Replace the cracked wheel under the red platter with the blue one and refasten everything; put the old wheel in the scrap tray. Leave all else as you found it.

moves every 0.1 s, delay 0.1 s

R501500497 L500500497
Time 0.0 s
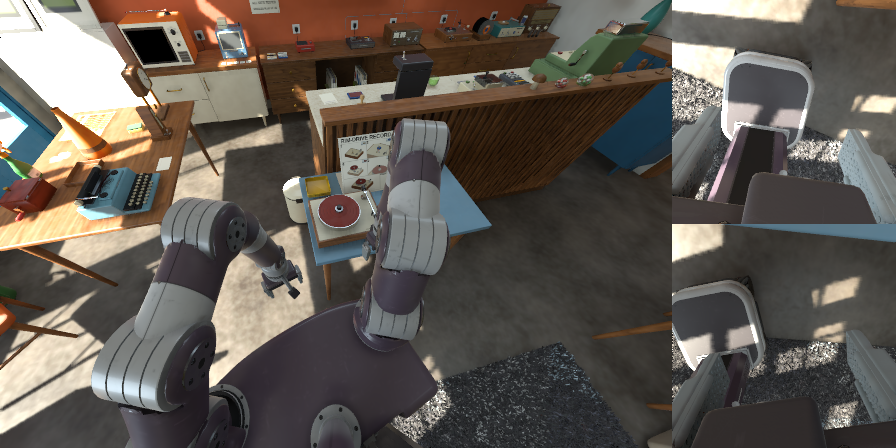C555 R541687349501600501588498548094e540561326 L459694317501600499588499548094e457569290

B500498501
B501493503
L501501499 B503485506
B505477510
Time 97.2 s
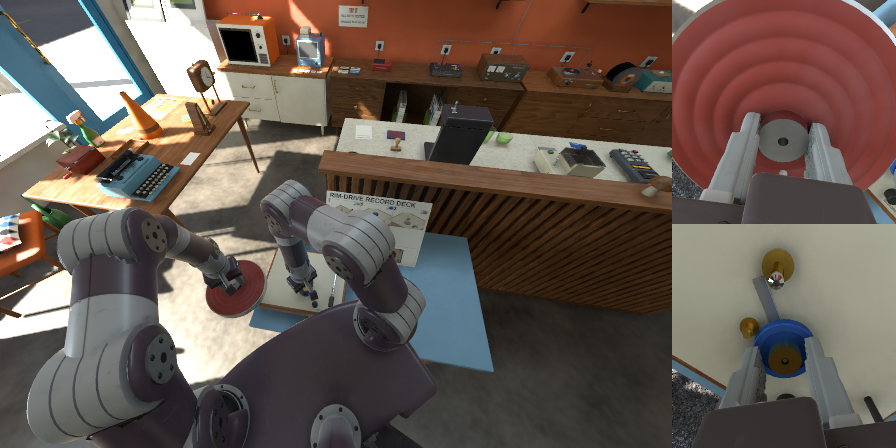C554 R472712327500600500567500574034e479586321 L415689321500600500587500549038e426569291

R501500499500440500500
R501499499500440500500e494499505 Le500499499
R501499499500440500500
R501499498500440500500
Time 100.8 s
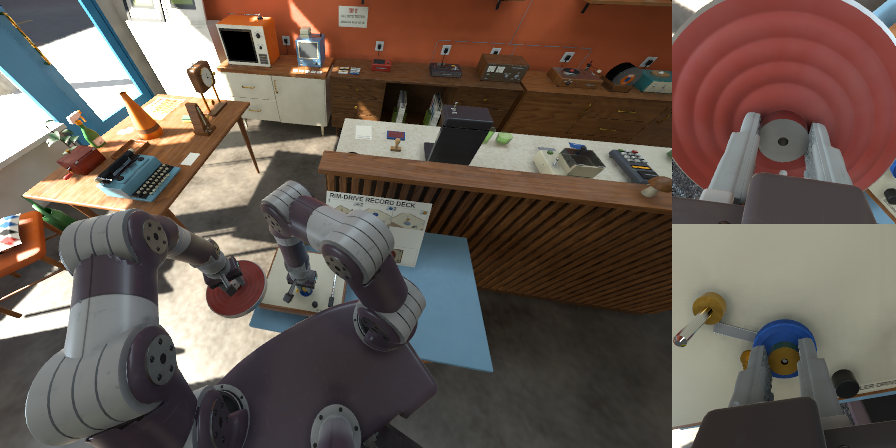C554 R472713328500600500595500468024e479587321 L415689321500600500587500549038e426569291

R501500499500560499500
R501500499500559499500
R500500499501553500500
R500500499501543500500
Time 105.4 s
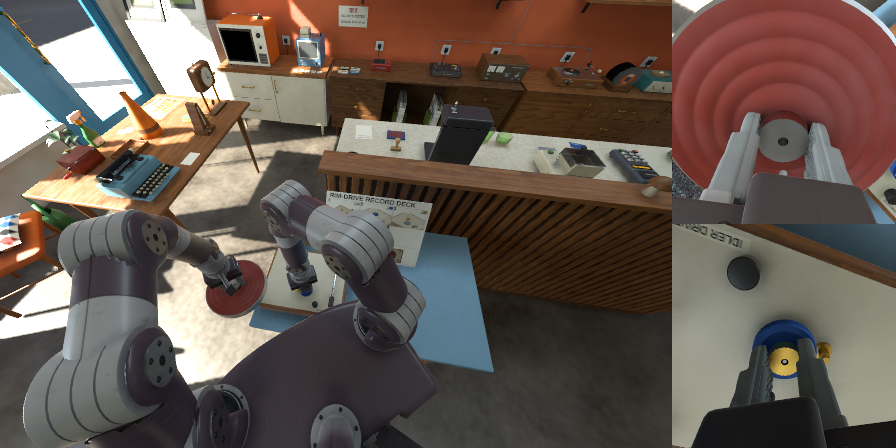C554 R472713327500600500406500467023e479586321 L415689321500600500587500549038e426569291

R501499499500533500500
R501499499501547500500
R501499499501555499500
R501499499500560499500
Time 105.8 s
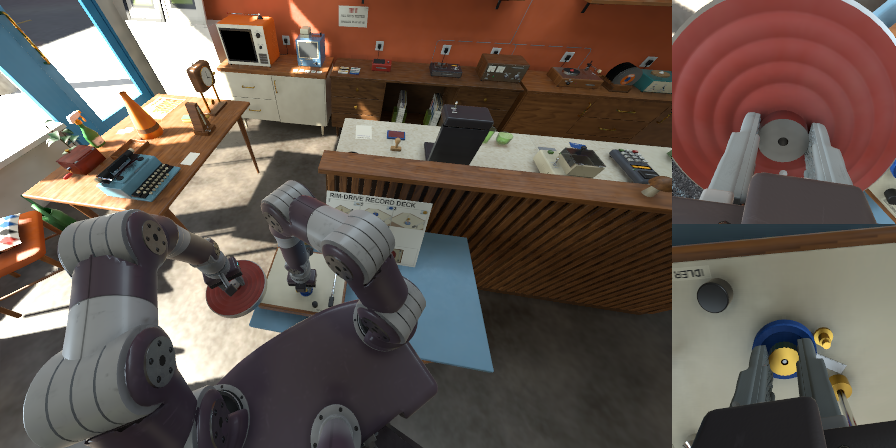C554 R472713327500600500402500518023e479586321 L415689321500600500587500548038e426569291

R501499499500560500500
R501499499500560500500
R501499499500561500500
R501500499500561500500
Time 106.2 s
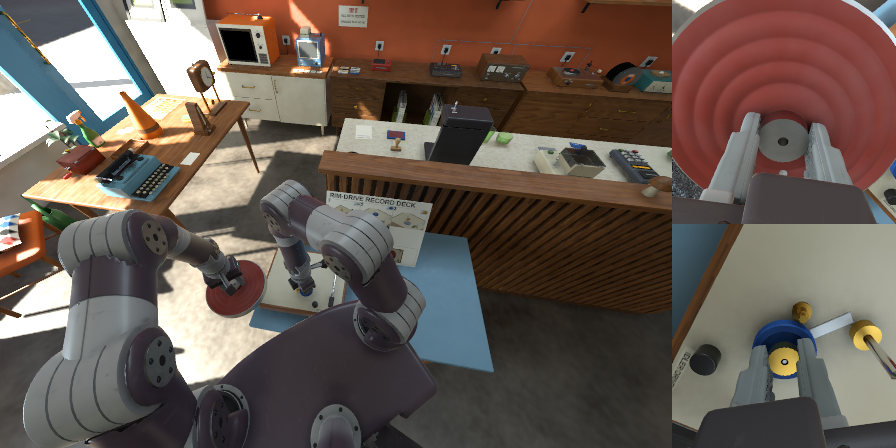C554 R472713327500600500453500588023e479586321 L415689321500600500587500549038e426569291

R501500499500560500500
R501500499500560500500
R501500499500560500500
R501500499500560499500
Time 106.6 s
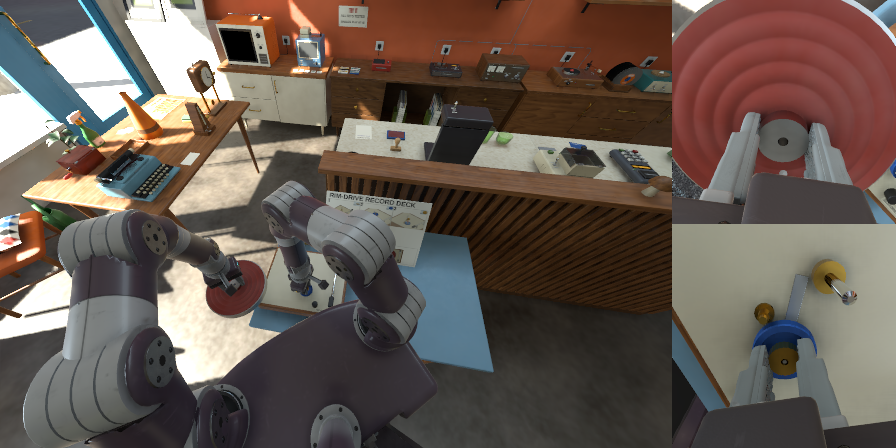C554 R472713327500600500540500592023e479586321 L415689321500600500587500549038e426569291

R501500499500560499500e496500503
R501500499501560500500e498500501
R501500499501560500500e499500500
R501500499501560500500e496500503
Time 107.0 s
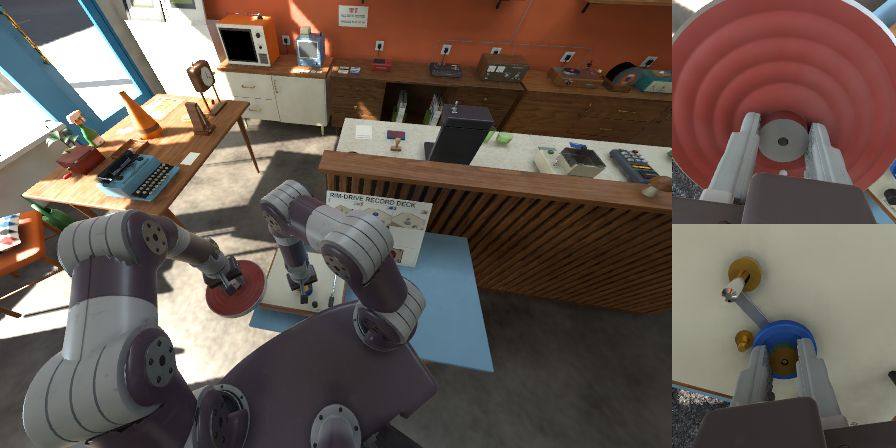C554 R472713327500600500596500527023e479586321 L415689321500600500587500549038e426569291

R501500499500559500500
R501500499500552500500
R501500498501544500500
R501500498501534500500
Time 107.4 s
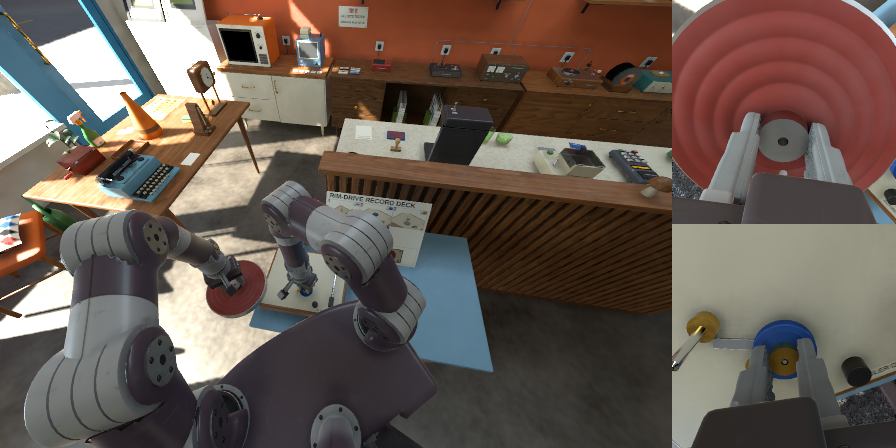C554 R472713327500600500586500449023e479587322 L415689321500600500587500549038e426570291

R501500499500527500500
R501500499500520500500
R501500499500515500500
R501500499500512500500
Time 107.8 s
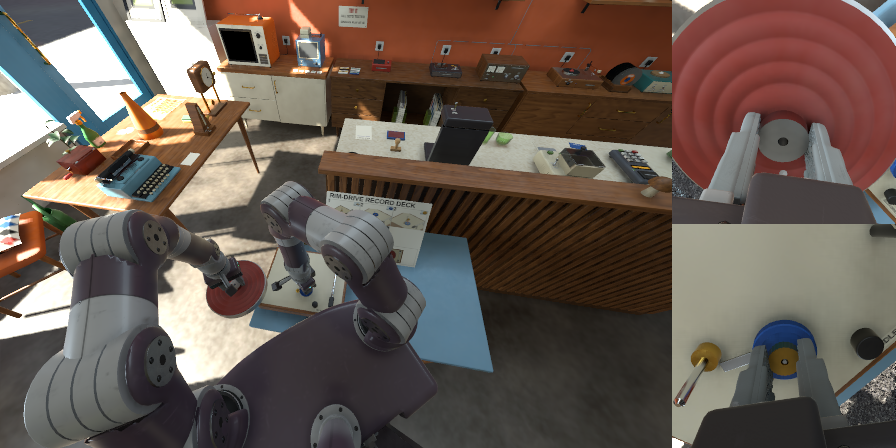C554 R472713328500600500561500421023e479587321 L415689321500600500587500549038e426569291

R501500499500511500500
R501500499500511500500
R501500499500510500500
R501500499500510500500
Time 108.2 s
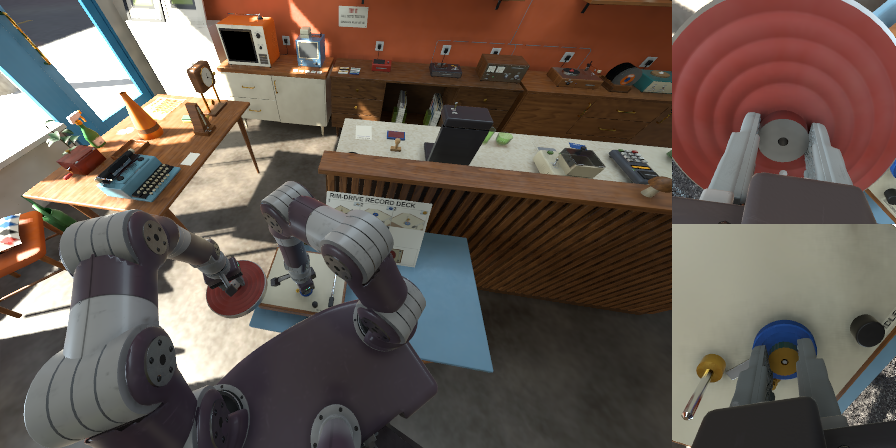C554 R472713327500600500546500411023e479587321 L415689321500600500587500549038e426569291

R501500499500510500500
R501500499500507500500
R501500499500505500500
R501500499500504500500
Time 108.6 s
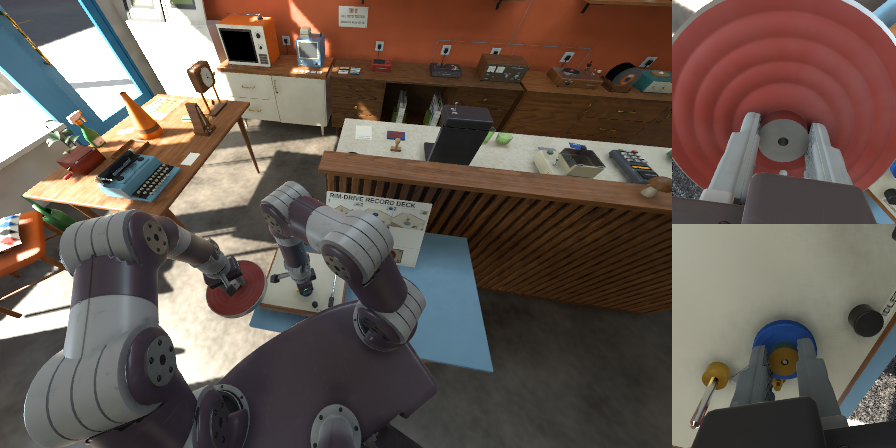C554 R472713327500600500535500406023e479587321 L415689321500600500587500549038e426569291

R501500499500503500500
R501500499500503500500
R501500499500503500500
R501500499500503500500
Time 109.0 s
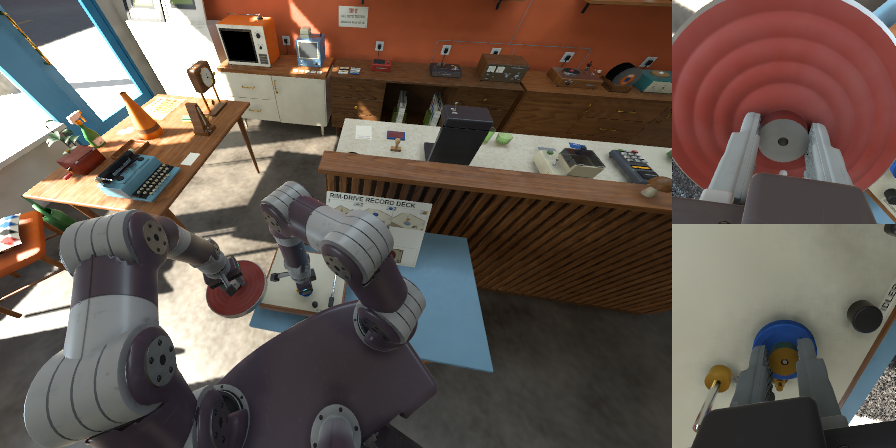C554 R472713327500600500530500405023e479587321 L415689321500600500587500549038e426569291

R501500499500504500500
R501500499500504500500
R501500499500503500500
R501500499500503500500
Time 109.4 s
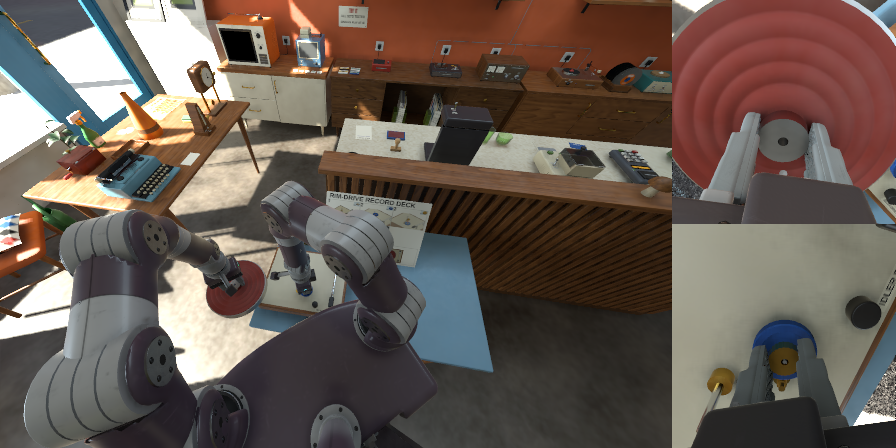C554 R472713327500600500525500403023e479587321 L415689321500600500587500549038e426569291

R501500499500504500500
R501500499500504500500
R501500499500503500500
R501500499500503500500
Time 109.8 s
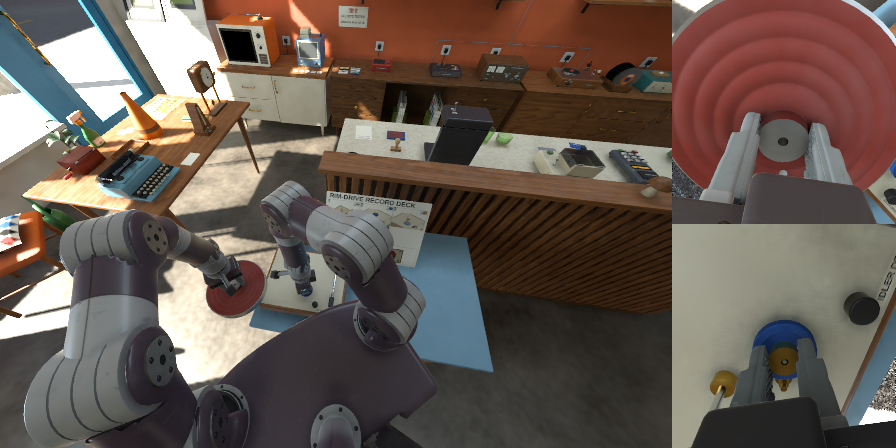C554 R472713327500600500520500402023e479587321 L415689321500600500587500549038e426569291

R501500499500503500500
R501500499500504500500
R501500499500504500500
R501499499500499500500
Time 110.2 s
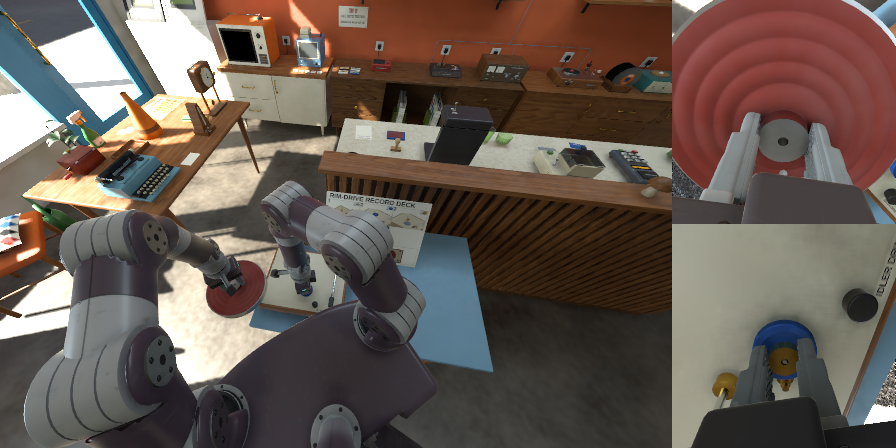C554 R472713327500600500515500401023e479587322 L415689321500600500587500549038e426569291

hold
hold
hold
hold
R501499499500502500490
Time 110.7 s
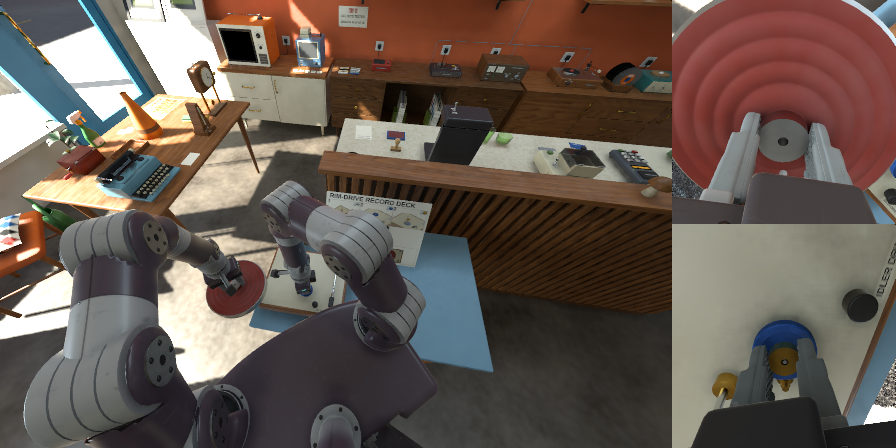C554 R472713327501600500516500401023e479587322 L415689321500600500587500549038e426569291

R501499499500504500500
R501499499500504500500
hold
hold
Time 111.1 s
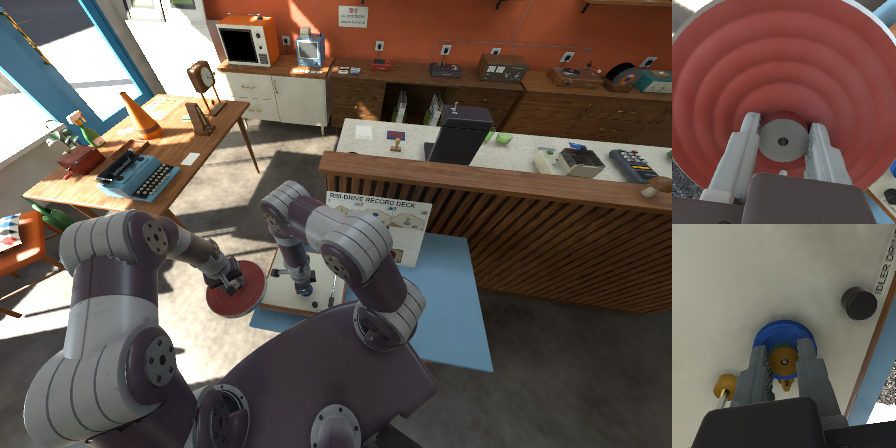C554 R472713327501600500513500401023e479587322 L415689321500600500587500549038e426569291

hold
hold
R501499499500501500522
hold
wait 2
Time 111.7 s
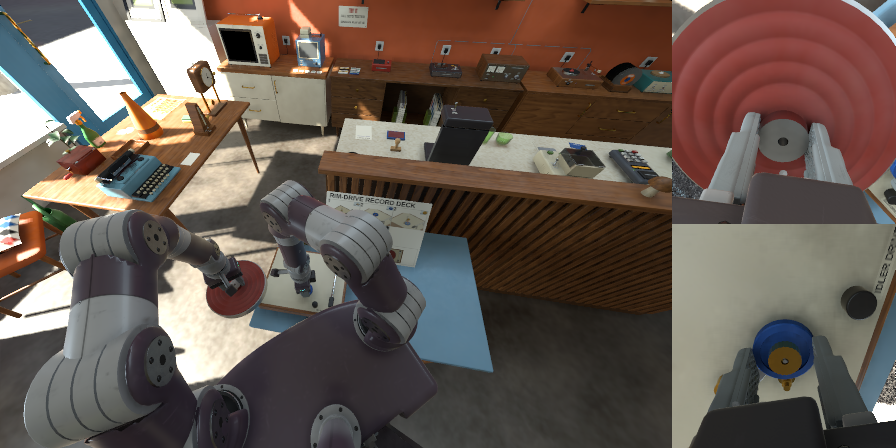C554 R472713327501600500513500401045e478587322 L415689321500600500587500549038e426569291

R501495499
R501487499
R503478500500497501500 L503497500
R508472500500492500500 L507497501
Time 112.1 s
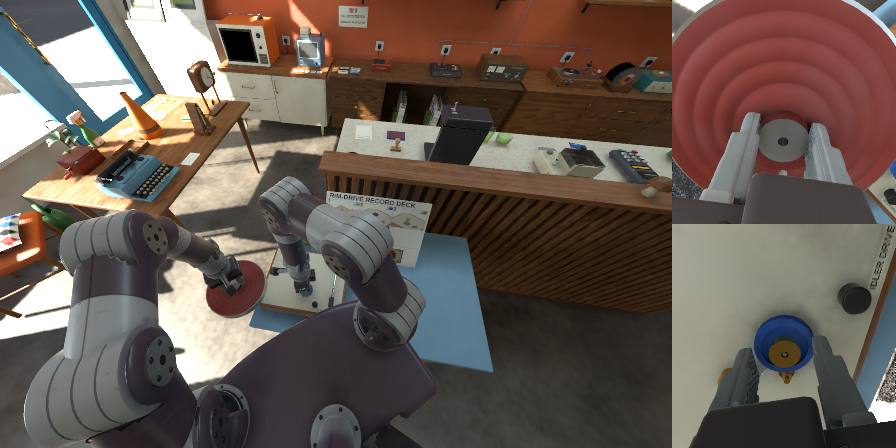C554 R472710327500600500513500401045e479584322 L415689321500600500587500549038e426569291

R516475503500481500500 L514497504
R527485506500467500500 L523497508
R535492508500457500500 L532497513
R539495510500451500500 L540497516
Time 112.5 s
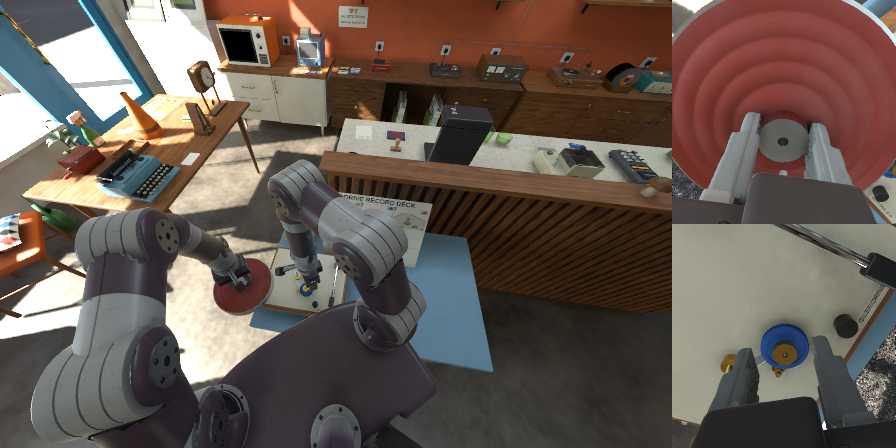C554 R480701330500600500546500411045e485575323 L422689324500600500587501549038e430570292

R540496510500449500500 L544498517
R540496510500449500500 L546498518
R540496509500449499500 L546497518
R540496509501449499500 L546496518
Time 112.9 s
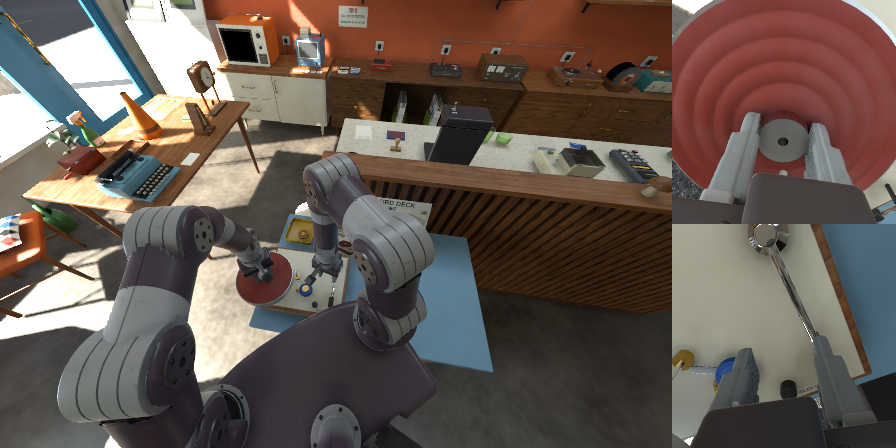C554 R496699334499600500594501466045e500573325 L440690331499600499587501549038e441571296

R538496509501450500500 L543498516
R536496508501452500500 L539498515
R530497506501460499500e521498513 L531501511e512504502
R521499503500472499500e513497514 L521507508
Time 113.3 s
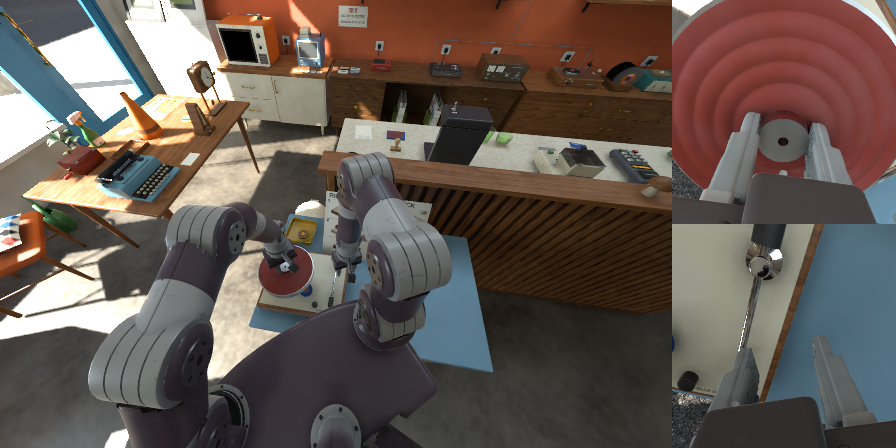C554 R511697339499600500593501536045e514572325 L457690338499600499587501549038e452574298

R512500500500484499500e508500508 L511511505e505509503
R505500499500493500500e504501502 L504510501e503509507
L501505499e501504506
Le500502503
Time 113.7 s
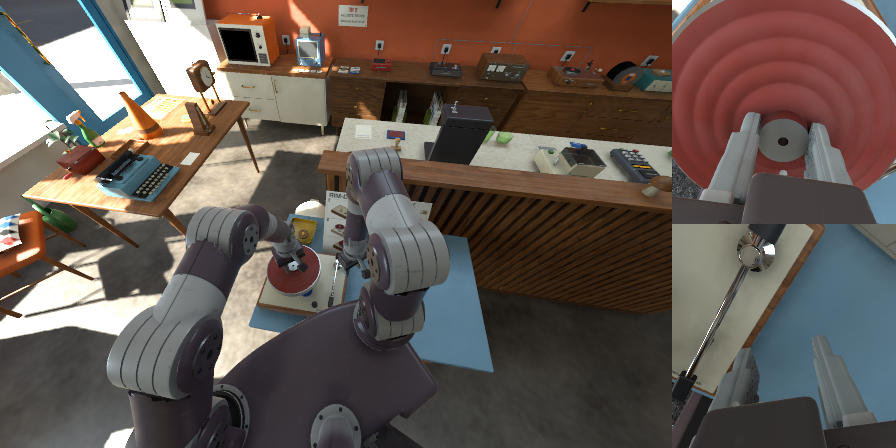C554 R516697339500600500584500554045e518571327 L462695340499600499587501549038e456579300

hold
hold
hold
hold
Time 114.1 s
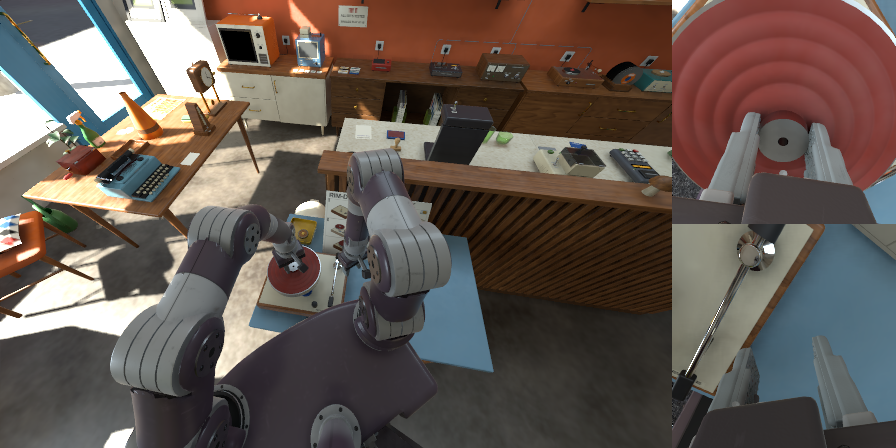C554 R516697339499600500584500554045e518571327 L462695340499600500587501548038e456579301

hold
R498499498
hold
hold
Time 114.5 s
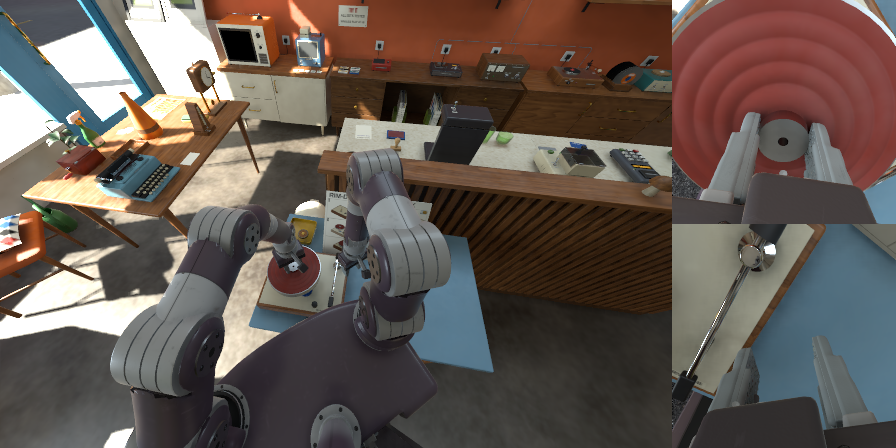C554 R516697339499600500584500554045e518571327 L462695340499600500587501549038e456579301

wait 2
L500498499
L499499499
L499501499
L499503499
